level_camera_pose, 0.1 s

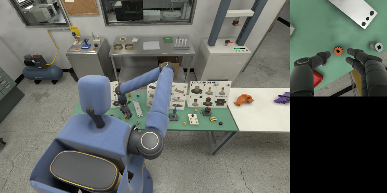R -235 1172 798, 1 100 0, 74 -1 -67, 46, tips 0 -35 177, 15 34 178, -15 34 178. Base. Camera 2012, -3 74 67, 100 3 0
R441793450501600500574499433046t500500500i500500500m500500500 B500500500

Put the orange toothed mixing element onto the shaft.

R441795450500600500574500433046
